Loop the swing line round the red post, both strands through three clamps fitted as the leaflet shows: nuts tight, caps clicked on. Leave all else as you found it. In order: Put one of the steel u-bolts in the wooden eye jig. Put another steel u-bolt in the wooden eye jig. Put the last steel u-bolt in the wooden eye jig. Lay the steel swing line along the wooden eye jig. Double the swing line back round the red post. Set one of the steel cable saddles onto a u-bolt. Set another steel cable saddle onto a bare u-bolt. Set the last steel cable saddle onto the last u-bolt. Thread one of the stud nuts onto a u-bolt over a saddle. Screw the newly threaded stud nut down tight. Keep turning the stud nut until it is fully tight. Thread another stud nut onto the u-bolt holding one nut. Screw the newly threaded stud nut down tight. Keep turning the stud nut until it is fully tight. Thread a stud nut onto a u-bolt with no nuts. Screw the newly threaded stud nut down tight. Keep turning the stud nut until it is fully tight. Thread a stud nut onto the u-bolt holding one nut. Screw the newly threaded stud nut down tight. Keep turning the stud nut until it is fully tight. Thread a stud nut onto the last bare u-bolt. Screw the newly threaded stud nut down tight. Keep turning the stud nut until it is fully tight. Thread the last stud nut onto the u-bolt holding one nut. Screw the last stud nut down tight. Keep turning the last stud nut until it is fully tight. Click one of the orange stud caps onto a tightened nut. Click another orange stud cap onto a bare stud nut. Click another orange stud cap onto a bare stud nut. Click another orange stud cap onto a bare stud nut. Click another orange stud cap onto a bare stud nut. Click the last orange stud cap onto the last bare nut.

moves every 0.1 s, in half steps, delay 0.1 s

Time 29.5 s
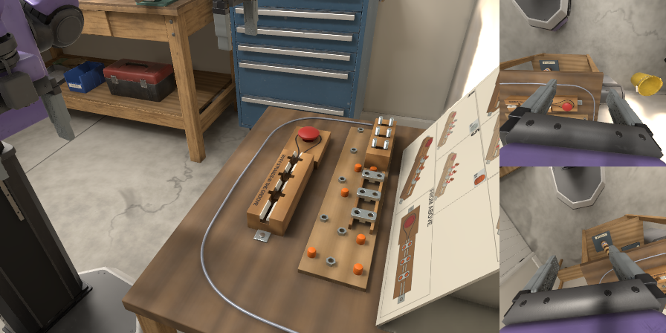C537 R421574356500600500552500585094e362506298 L490569453500600500552500585094e416487424

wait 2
L496506500501496502500
L489514500500492506500e504498509
L483524500502486510500e509496518
L477534501504480516500e513494527
L470542501507474519500e515494533
L462550498509468522500e519494538
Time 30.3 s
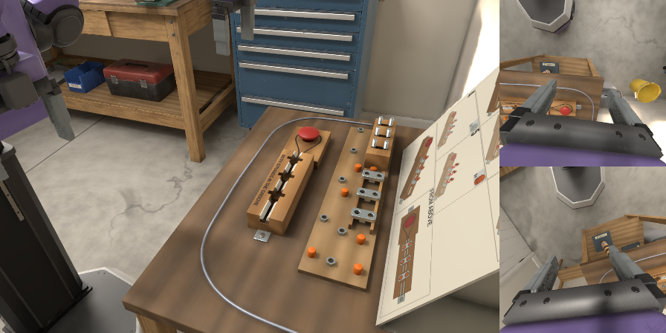C537 R421574356500600500552500585094e362506298 L487574453493600501544502590094e418486427

L458554493511466523500e520494546
L455556490515464522500e522494551
L454556486519462520500e523494558
L454554482522462517500e525496563
L456552476522462513500e525500570
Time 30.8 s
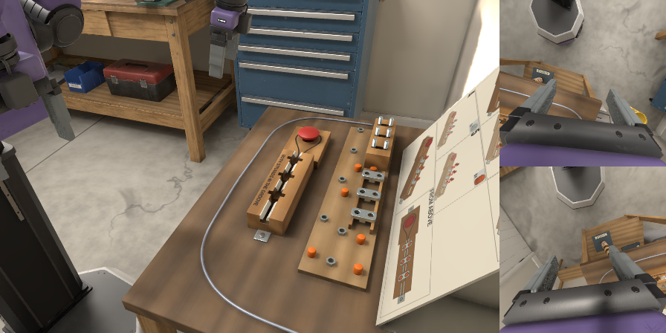C537 R421574356500600500552500585094e362506298 L478585451476597507519497598094e423485438

L462548470524464506500e524502572
L467542461523464499500e523506575
L475534454522466491500e524510577
L485526446519466482500e523514579
L495518438514468475500e521516580
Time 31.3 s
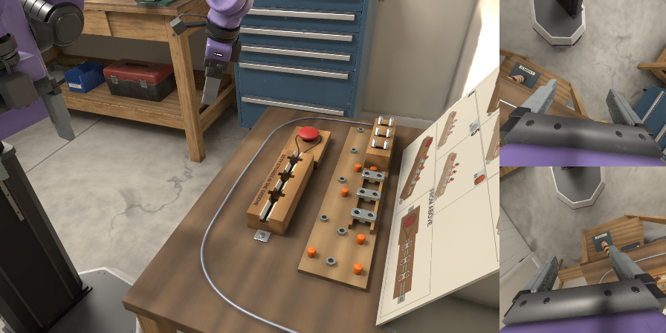C537 R421574356500600500552500585094e362506298 L471595444471594517494481598094e428487454

L500510423506474472500e525526585
L493502412494502481500e537540593
L485496413484538493500e550558599
L485488424478566504500e554570597
L493478438476574505500e549578590
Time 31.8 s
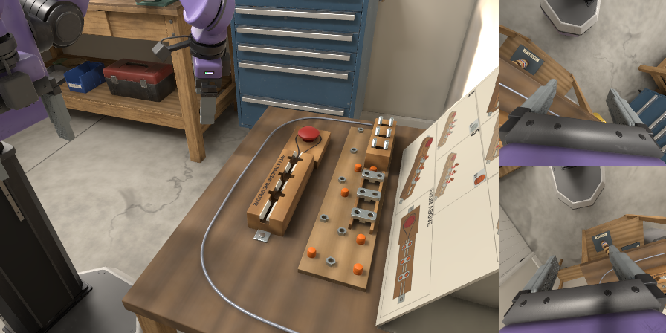C537 R421574356500600500552500585094e362506298 L469596427484597516492482598094e436496473

L504470451477570501500e541580583
L512464461478562494500e531578574
L519464471480552488500e523572564
L524464480482542488500e517566554
L525468488485532489500e511556545
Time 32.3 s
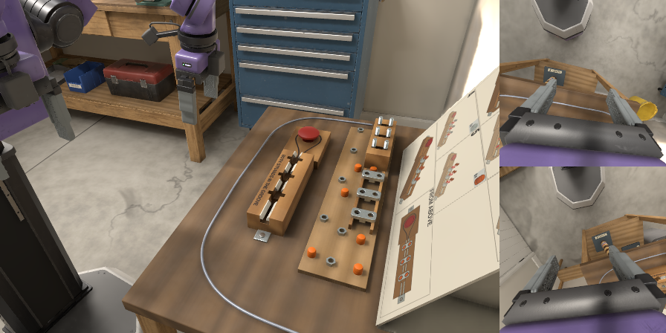C537 R421574356500600500552500585094e362506298 L471590418491599508535496593094e441509486

L524472495489524489500e508546536
L518478497492516490500e503532525
L511486500495510493500e502522516
hold
L502498499
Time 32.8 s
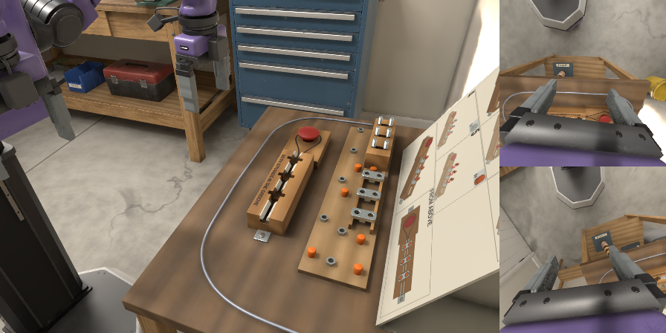C537 R421574356500600500552500585094e362506298 L475584417500600500552500586094e443518493

hold
hold
hold
hold
R504500499499500498500
R512500493497502493500
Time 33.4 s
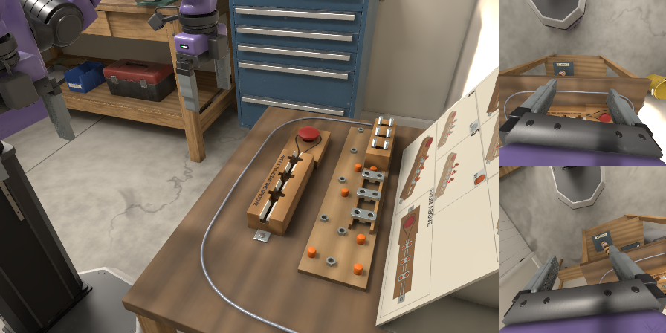C537 R421574356500600500552500585094e362506298 L476584417500600500552500585094e443518493

R528500485496506484500
R547498477494510474500
R565494468492514464500
R581486461492516454500e483490500
R596476455491518444500e477486501
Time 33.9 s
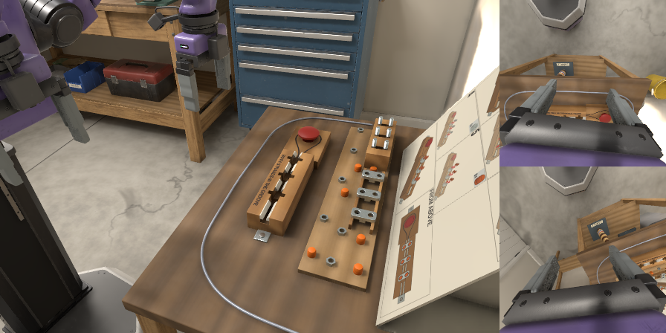C537 R429573352516599496557495582094e361506298 L476584417500600500552500586094e443518493

R608462451493516434500e472484500
R613444453495512427500e470484499
R614426457499508421500e466484496
R608410468504500417500e464484497
R598398483508490417500e462484496
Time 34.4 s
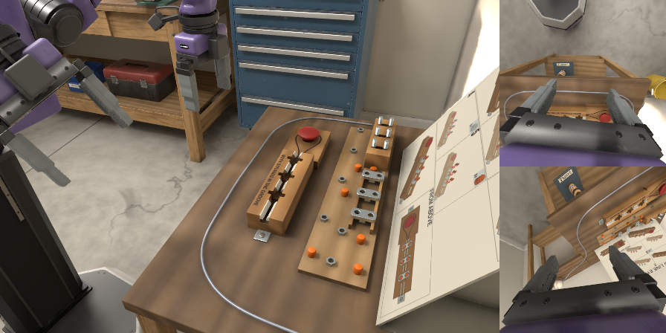C537 R452563343560579490555468577094e356503298 L476584417500600500552500586094e443518493

R580390501511478420500e458484497
R556392521514466428500e456486498
R528400538517456440500e454488497
R501420551517446455500e452492493
R475446555515440473500e451496491
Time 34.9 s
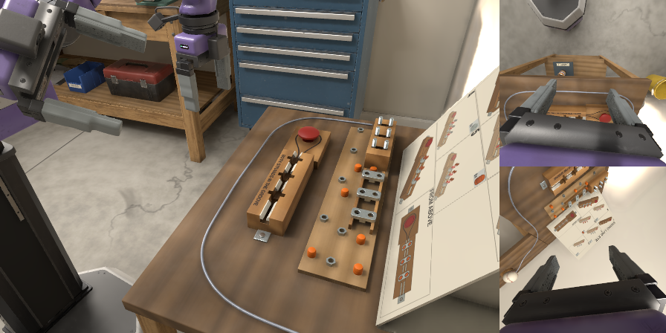C537 R466542346592538512515440578094e347499297 L476584417500600500552500586094e443518493

R449478550511438489500e450502488
R429508537509438507500e450508481
R412536518505444524500e451514479
R403560493500450539500e451520474
R396580466493462552500e451524474
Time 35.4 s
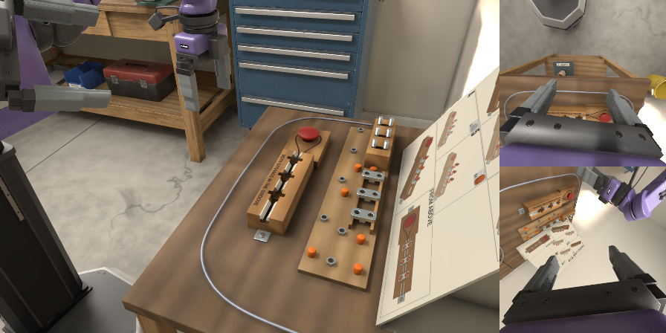C537 R452541353575537555481433572094e335501293 L476584417500600500552500586094e443518493

R392596439488472561500e453528473
R390604417481484566500e456530475
R390608397475494568500e458534476
R391606382469504568500e461534477
R393600370464512566500e464534480
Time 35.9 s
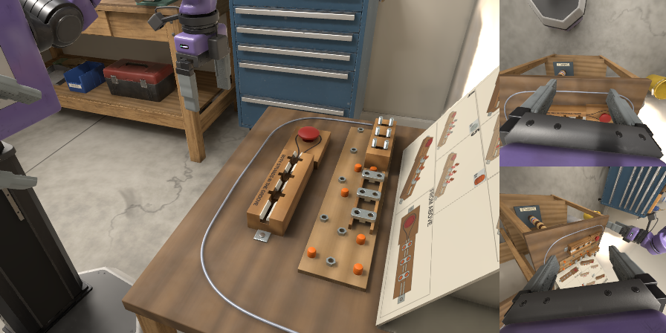C537 R429562336543572554502439579094e325508287 L476584417500600500552500586094e443518493

R397592364460518563500e467532483
R403580364458524557500e471530486
R411568367458526551500e473528487
R418554375459528544500e477522490
R427544385461526537500e479520491
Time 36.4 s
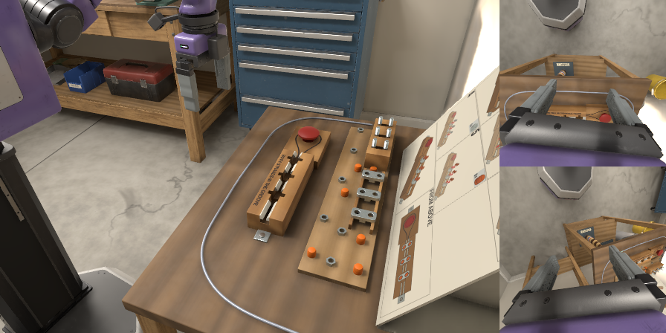C537 R411578310518594528532467589094e319513284 L476584417500600500552500586094e443519493

R437532400465524531500e482518492
R447524416471520524500e487516494
R459516434475516518500e490512496
R471510453482512514500e492508497
R483506472488508507500
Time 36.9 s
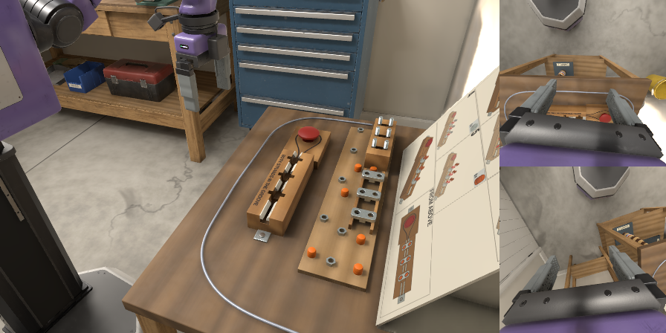C537 R399584291502600504550496587094e315518282 L476584417500600500552500586094e443518493

R490502487
hold
hold
hold
B500500501
B500500506
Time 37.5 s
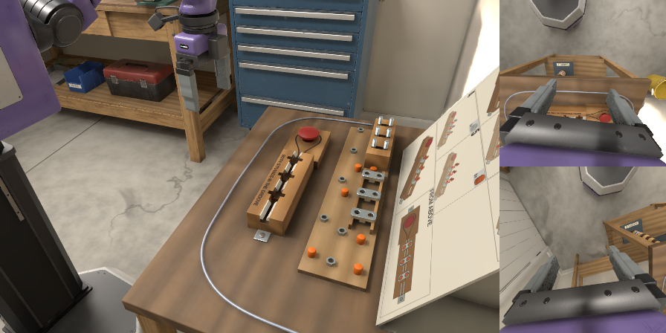C537 R398584288500600500552500585094e314519282 L476584417500600500552500586094e443518493

B500500515
B500500527
R503500501 L501500504 B500500538
R503500503 B500500548
B500500557
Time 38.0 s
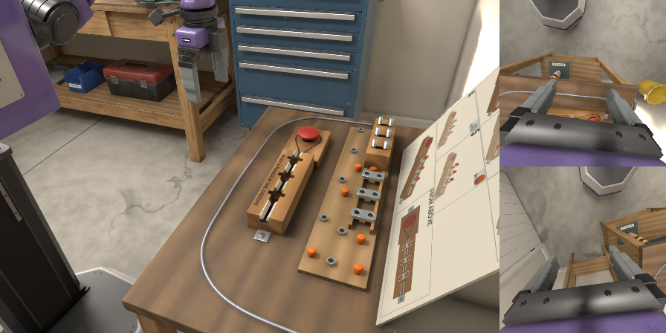C537 R408584293500600500545500590094e323519280 L474584428500600500544500590094e437518500

L499500502 B500500564
B500500571
B500500576
R502500502 B500500580
B500500582
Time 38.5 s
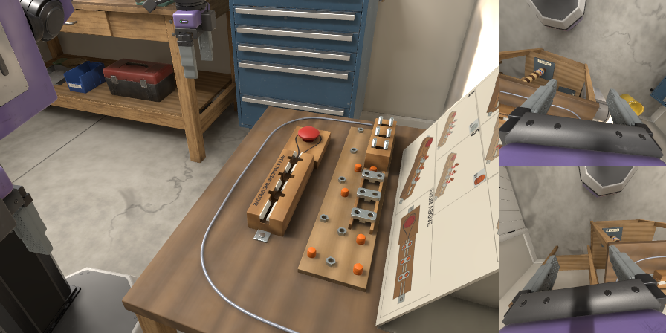C537 R434584312500600500521500598094e354518278 L465584459500600500521500598094e412519518

B500500583
B500500583
B500500582
R498498500 B500500579
B500500574
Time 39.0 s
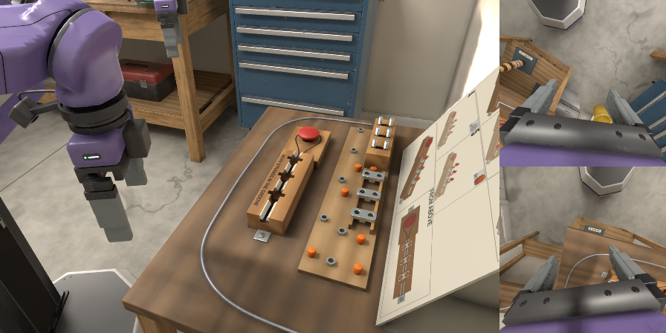C537 R458584342500600500491500600094e392518286 L445584491500600500491500600094e377519533

B500500567
B500500560
B500500551
R499500497 B500500542
B500500532
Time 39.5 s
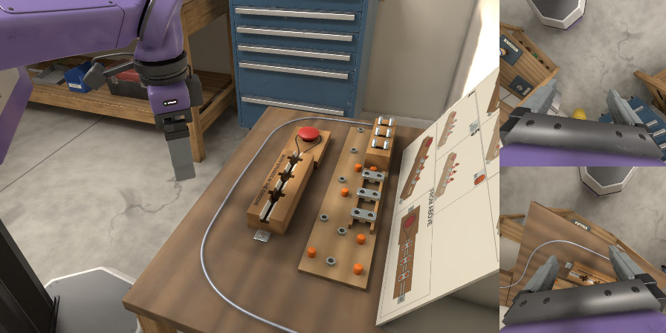C537 R470584368500600500470500595094e419518300 L424584511500600500470500595094e347519536

L501500498 B500500522
B500500511
R500500496 L504500498 B504500502
B514500499
B527500498
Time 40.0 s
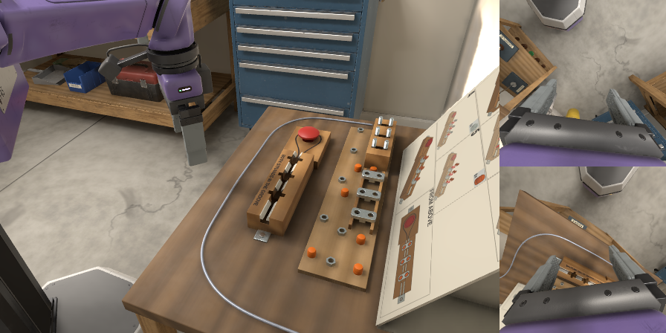C537 R473584375501600500465500594094e428519305 L420584515500600500464500593094e340518537

R508504502499500502500 B539500498
B549500497
B557500497
B564500497
B567500497
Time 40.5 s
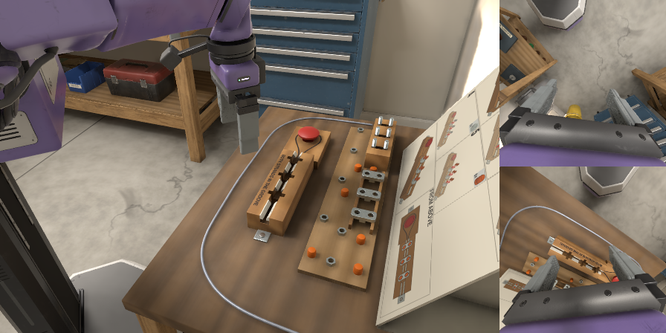C537 R498584383500600500465500594094e451518314 L445584524500600500465500594094e365518546

B568500497
B565500497
B561500497
B553500498
B544500498
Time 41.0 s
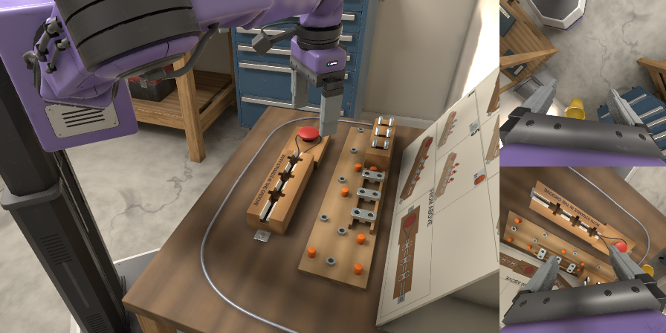C537 R526584393500600500466500594094e476518323 L475585534500600500466500594094e392518555

B533500499
R494498499 B521500499
B509500499
B501500493
B499500483
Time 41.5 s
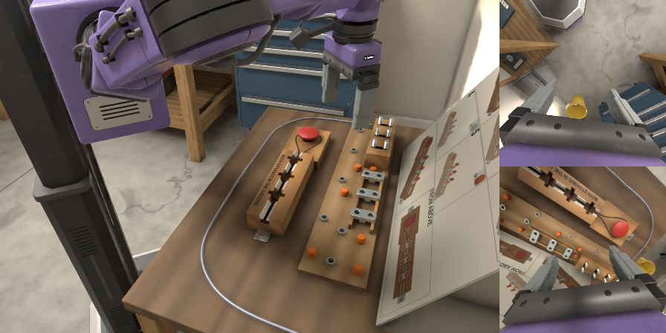C537 R538585396500600500467500594094e490518328 L488585538500600500466500594094e407518561

B499500470
R502502496 L504500497 B500500458
B500500448
B500500438
L499498497 B500500431
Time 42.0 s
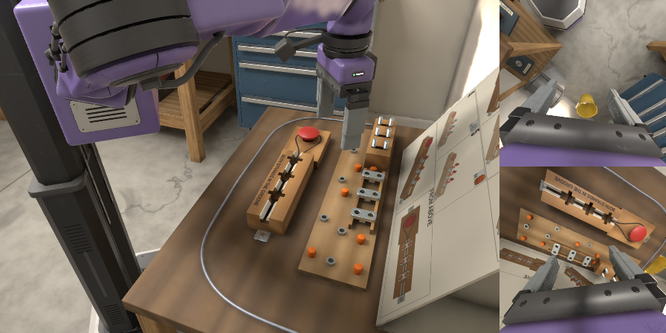C537 R531585379500600500480500598094e477518319 L501585526500600500480500598094e422518560

R497498497 B500500425
B500500421
B500500418
B500500418
B500500420
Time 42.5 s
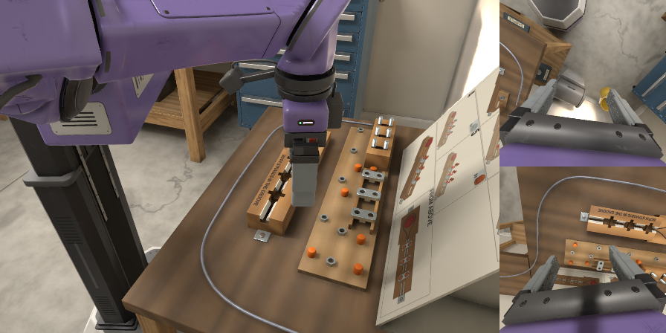C537 R512584348500600500508500600094e444519306 L524584498500600500508500600094e456518553

B500500424
L500500500 B500500429
B500500436
B500500445
R500500502 B500500455
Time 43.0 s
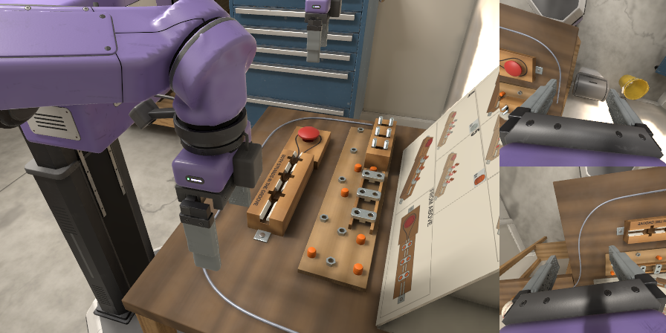C537 R487584326500600500533500594094e409519302 L537584467500600500533500594094e487518537

L498500502 B500500466
R503500503 L499500504 B500500478
B500500490
L501500504
R502498501
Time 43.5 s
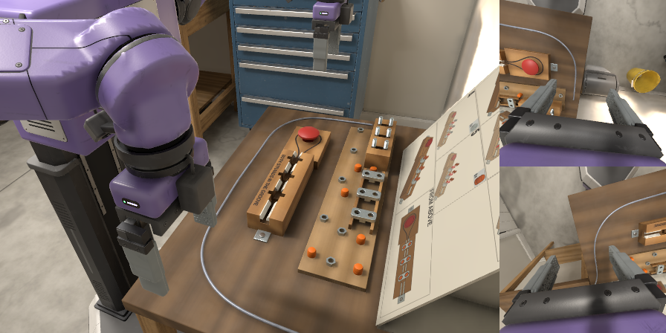C537 R477584320500600500541500591094e396518303 L539584456500600500541500591094e498518528

hold
hold
hold
L512506484500500500460
L528514466500498500460
L552524437500498500460
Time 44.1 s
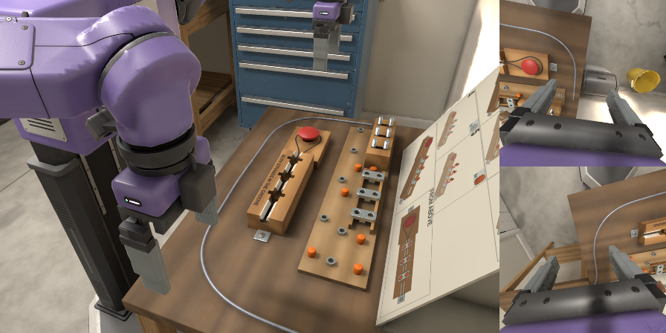C537 R477584320500600500541500591094e396518304 L540584456500600500541500591094e498518528

L568532414500498500463
L578540397500498500500e568488381
L583544389499498498500e569504375
L583544389e562518374
L580540396498498499500e553526379
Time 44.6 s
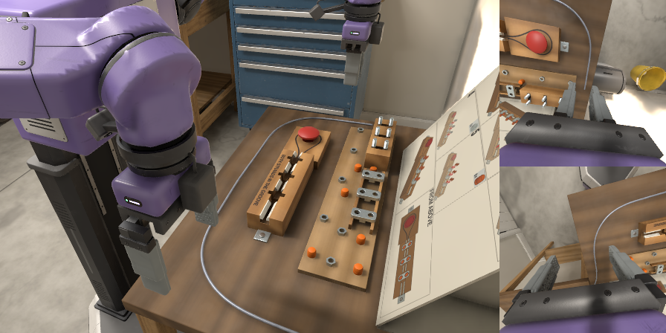C537 R478584320500600500541500591094e396518304 L555592437499600501539499592028e513514501

L566534412498496499500e540530399
L551526433
L529516459
L514506482
hold
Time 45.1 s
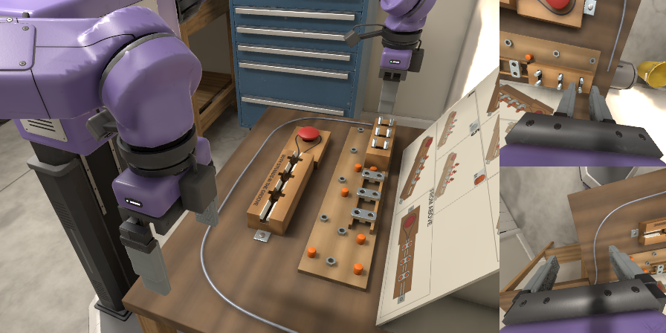C537 R478584320500600500541500591094e396518304 L567598422499600501538500593028e519519486

hold
hold
hold
hold
L498512501
L496522501
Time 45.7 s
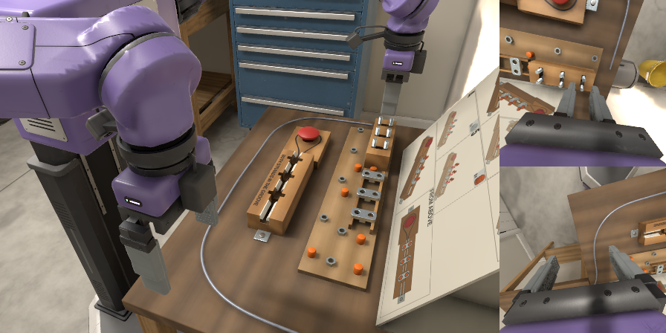C537 R478584320500600500541500591094e396518304 L567598422500600500538500593028e519519486

L497532503
L498530501
L498530501
L500526500
L500518500
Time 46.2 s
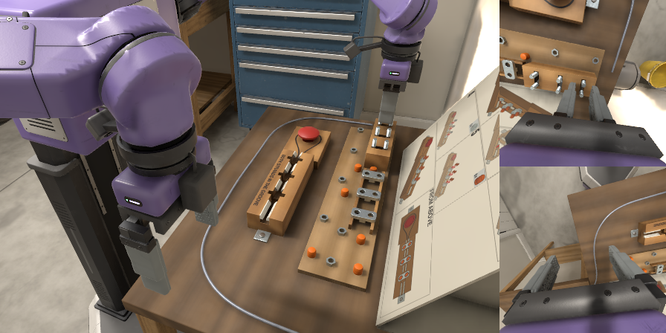C537 R478584320500600500541500591094e396518304 L567604422500600500538500593028e520520486

L500510500
hold
hold
hold
L500498500500500500472
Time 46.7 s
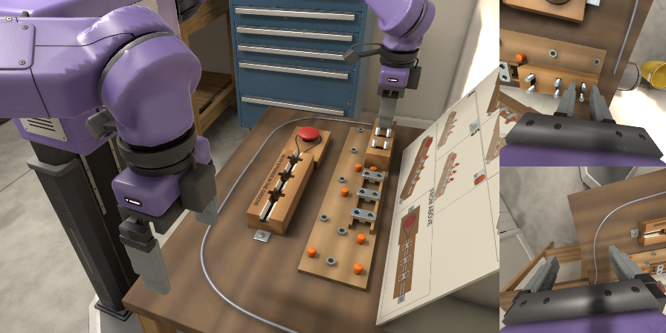C537 R478584320500600500541500591094e396518304 L567606422500600500538500593028e520521485

hold
hold
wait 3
L500476500
L500448500e492484510
L496416499
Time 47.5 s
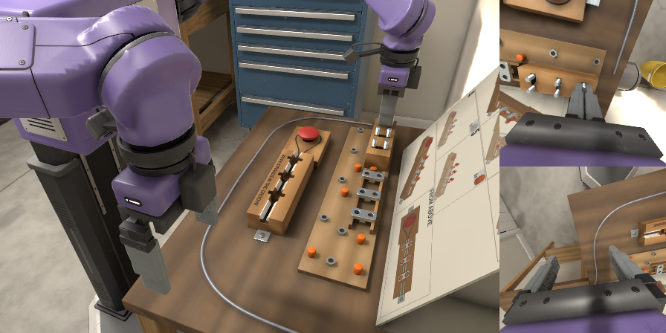C537 R478584320500600500541500591094e396518304 L567604422500600500538500593007e520520486

L486398495
L458402482
L427416465
L394448449e470454495
L375474440e472460489
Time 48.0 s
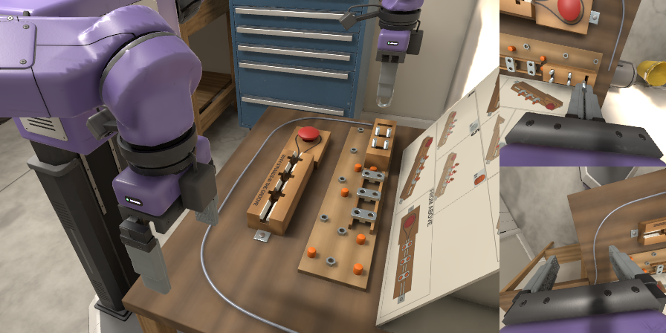C537 R478584320500600500541500591094e396518304 L561587419500600500538500593007e515512487

L363494436e474464480
L361500435e471462468
L359506436e471464460
L363516436e473470453
L385544447e485486450
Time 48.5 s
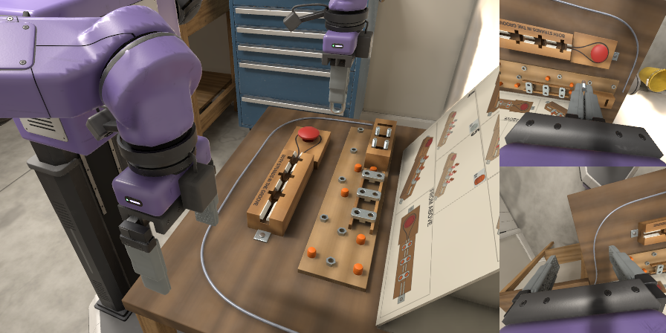C537 R478584320500600500541500591094e396518304 L531584404501600501538499593007e508502480

L415570460e499502449
L451582478e510516458
L479576489e515520469
L493550498
hold
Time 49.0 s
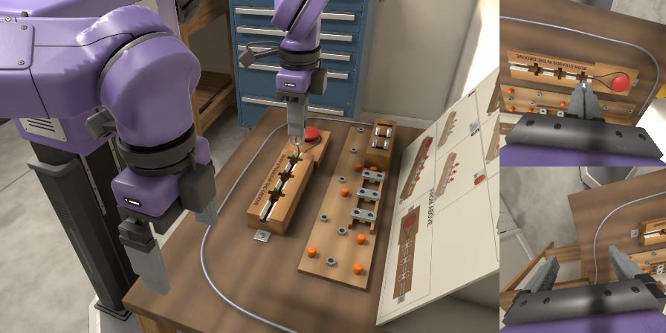C537 R478584320500600500541500591094e396518304 L517596398500600501538499593007e509504472

L500506500
hold
hold
hold
hold
hold
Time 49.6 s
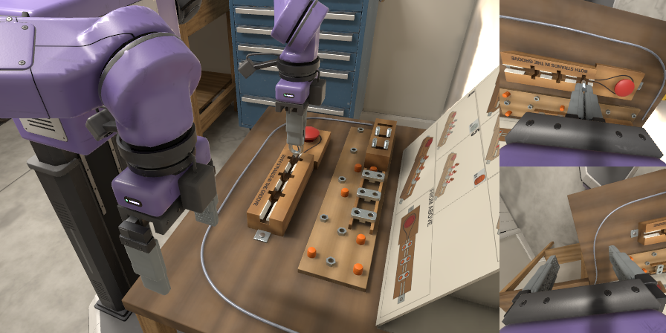C537 R478584320500600500541500591094e396518304 L517599398500600500538500593007e509505471

L500512500
L500524500
L500536500
L500536500
L500536500
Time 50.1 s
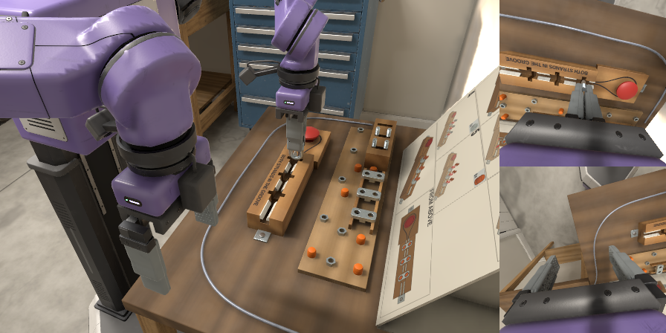C537 R478584320500600500541500591094e396518304 L517603398500600500538500593007e510506470

L498532501
L502524499
hold
hold
hold
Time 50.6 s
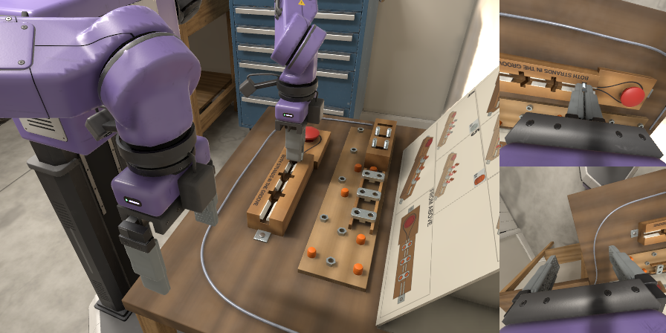C537 R477584320500600500541500591094e396518304 L517608398500600501538500593007e511507467

L502502499499500498517
hold
hold
hold
L501486502e503500512
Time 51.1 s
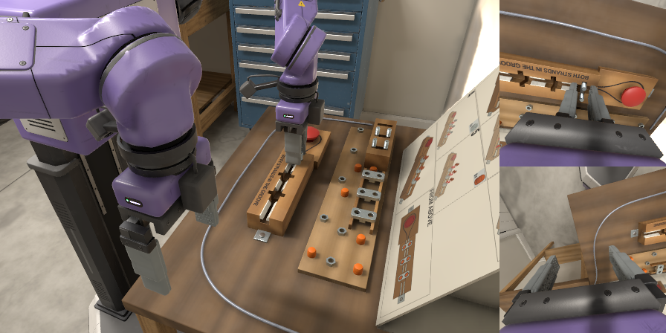C537 R478584320500600500541500591094e396518304 L517609397500600500538500593024e511507467

L504462501
L527442501500500500504
L563434504
L601446507
L631466509e526532520
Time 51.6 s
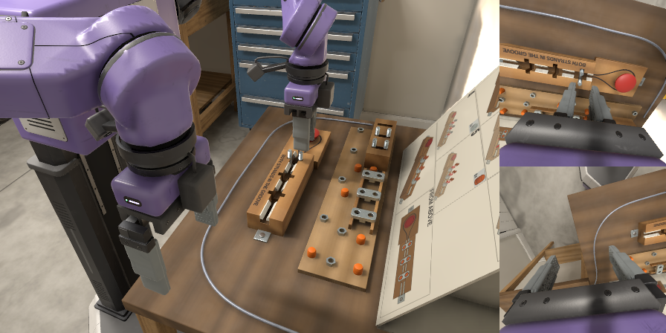C537 R477584320500600500541500591094e396518304 L523600398501600500538500593028e511506471

L648488511
L652498512
L637504512500500500500
L606508510
L567510505
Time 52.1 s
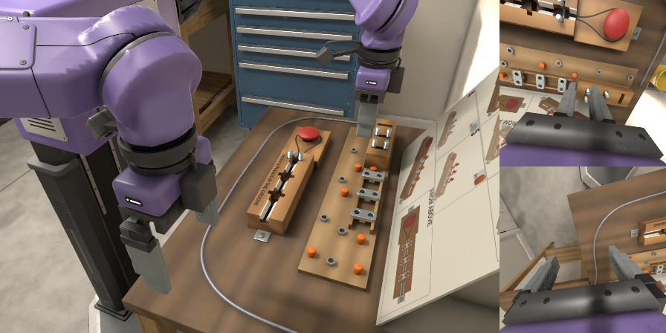C537 R478584320500600500541500591094e396518304 L552597400500600500538500593028e516514472

L533508502
hold
hold
hold
hold
hold
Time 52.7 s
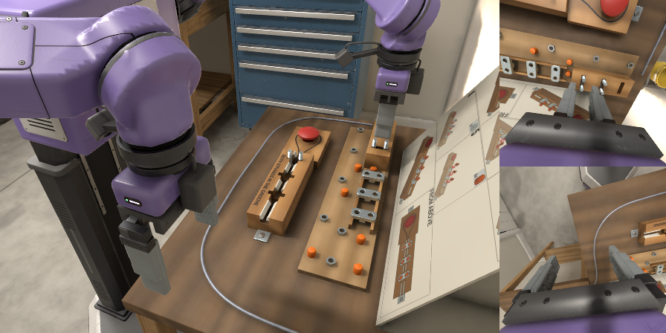C537 R478584320500600500541500591094e396518304 L559598401500600500538500593028e518518470

hold
L498512501e505510503
L496524501
L496534501500498500500
L498532501
L500530500
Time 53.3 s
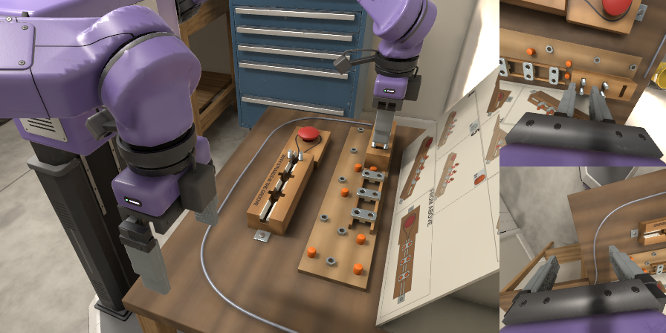C537 R478584320500600500541500591094e396518304 L558603401500600500537500593028e519520470

L500526500
L500518500
L500510500
hold
hold
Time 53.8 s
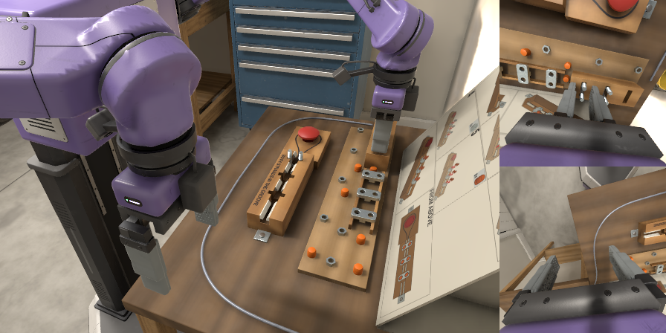C537 R478584320500600500541500591094e396518304 L558606401500600500537500593028e520521469

L500500500500500500472
hold
hold
hold
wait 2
L500478500
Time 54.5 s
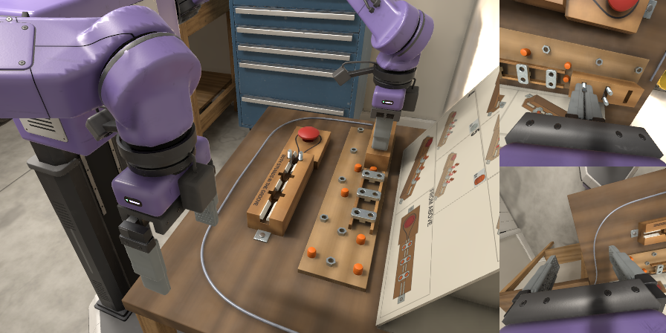C537 R478584320500600500541500591094e396518304 L558606401500600500537500593007e520521469

L498454501
L496422499e489470513
L489404497
L466400490
L439412481
